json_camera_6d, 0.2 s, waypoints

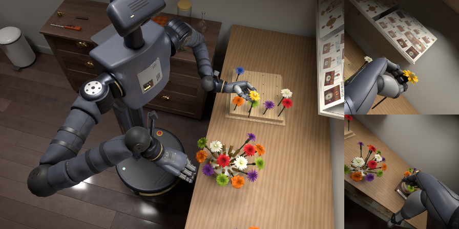R 11 179 877, 1 54 84, 98 16 -11, 96, tips 15 -12 123, 21 106 124, 4 106 125, -13 107 122, -28 104 102. L 368 -73 1178, 56 72 -40, -82 54 -18, 4, tips 15 -37 124, 24 -57 125, 6 -56 125, -10 -42 56, -22 -42 51. Base. Camera 2076, -1 -54 -84
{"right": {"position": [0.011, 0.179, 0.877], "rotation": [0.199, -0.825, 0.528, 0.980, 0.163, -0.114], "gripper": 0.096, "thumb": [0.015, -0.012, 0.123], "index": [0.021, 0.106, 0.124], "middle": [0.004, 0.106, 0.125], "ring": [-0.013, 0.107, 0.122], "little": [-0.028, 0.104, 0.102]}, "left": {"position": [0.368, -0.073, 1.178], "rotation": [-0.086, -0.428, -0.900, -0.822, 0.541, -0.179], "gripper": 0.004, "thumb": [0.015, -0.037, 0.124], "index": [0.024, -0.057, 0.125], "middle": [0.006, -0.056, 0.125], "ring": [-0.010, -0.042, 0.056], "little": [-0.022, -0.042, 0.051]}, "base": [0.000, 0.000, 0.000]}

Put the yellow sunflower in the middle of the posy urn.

{"right": {"position": [0.011, 0.179, 0.877], "rotation": [0.190, -0.828, 0.528, 0.982, 0.155, -0.110], "gripper": 0.096, "thumb": [0.015, -0.012, 0.123], "index": [0.021, 0.106, 0.124], "middle": [0.004, 0.106, 0.125], "ring": [-0.013, 0.107, 0.122], "little": [-0.028, 0.104, 0.102]}, "left": {"position": [0.285, 0.047, 1.119], "rotation": [-0.075, -0.455, -0.887, -0.997, 0.063, 0.052], "gripper": 0.000, "thumb": [0.016, -0.047, 0.121], "index": [0.023, -0.051, 0.123], "middle": [0.006, -0.052, 0.123], "ring": [-0.010, -0.043, 0.056], "little": [-0.022, -0.042, 0.051]}, "base": [0.000, 0.000, 0.001]}
